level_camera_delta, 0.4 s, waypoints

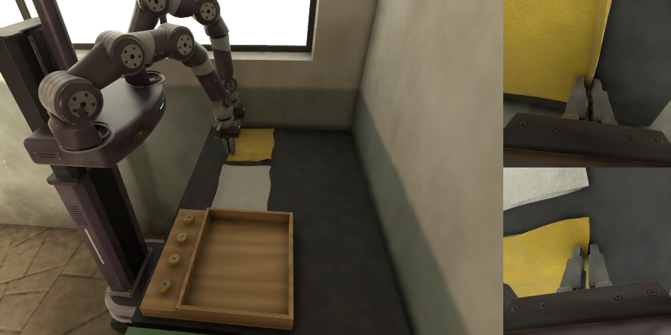R -96 674 994, 10 99 -1, -99 10 12, 11. L -80 673 1151, 11 99 5, -99 10 12, 11. Base. Camera 687, -1 61 80, 100 2 0

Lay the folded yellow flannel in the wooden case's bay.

R509492499500500499494 L509492499500500500494 B500500500
